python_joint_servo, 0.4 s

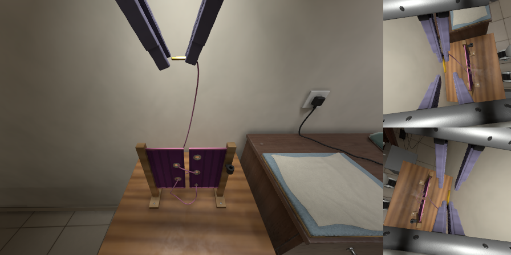R joints 126 17 -73 72 110 -97 -30, 471 0 1342, 30 36 -88, 94 5 34, 5. L joints 138 28 -91 79 123 -90 -31, 466 61 1340, 33 -33 -89, -94 -6 -33, 32. Torso joints 389. Base. Head 0 35. Camera 158 0 1375, 82 0 -58, 0 -100 0
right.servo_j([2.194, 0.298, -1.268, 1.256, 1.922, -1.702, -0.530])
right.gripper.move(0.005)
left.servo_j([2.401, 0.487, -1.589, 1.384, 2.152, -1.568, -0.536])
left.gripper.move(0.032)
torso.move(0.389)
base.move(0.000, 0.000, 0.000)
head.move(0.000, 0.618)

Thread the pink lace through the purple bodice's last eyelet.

right.servo_j([2.023, 0.322, -1.223, 1.196, 1.972, -1.754, -0.967])
right.gripper.move(0.000)
left.servo_j([2.461, 0.536, -1.688, 1.671, 2.136, -1.421, 0.004])
